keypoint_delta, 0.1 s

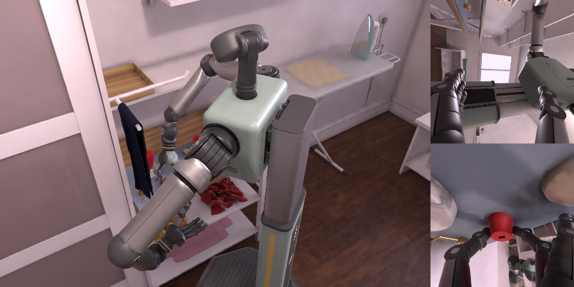R -246 1231 1226, -7 84 -54, 99 0 -14, 33, tips 0 -27 145, 23 96 134, 0 24 146, -23 95 135. L -102 1139 953, 69 -30 66, -28 -95 -15, 126, tips 0 76 145, 23 -74 147, 0 -74 147, -23 -74 147. Base. Camera 2004, -1 63 77, 100 2 0

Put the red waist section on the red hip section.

R500489500514499499485500503t500517495i500493505m500477492r500493505 L500500500500500500499500500t500500500 B500500500
